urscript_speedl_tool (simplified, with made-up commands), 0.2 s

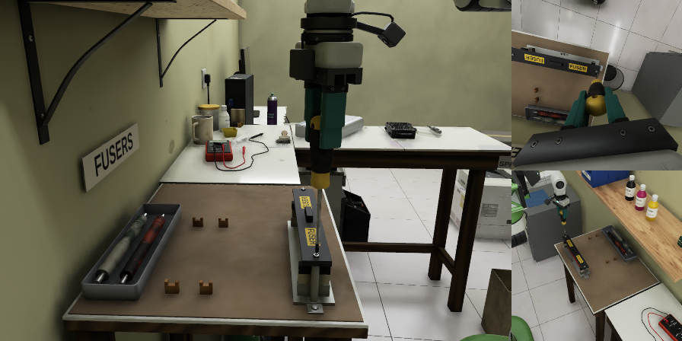R 92 132 567, 0 100 0, 35 0 -94, 31. Base. Camera 398, 0 31 95, 100 0 0

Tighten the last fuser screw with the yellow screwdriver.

speedl(in_tool([-0.001, 0.000, -0.001, 0.04, -0.01, -2.17]), a=5)
rq_move(197)
set_base([0.000, 0.000, 0.00])
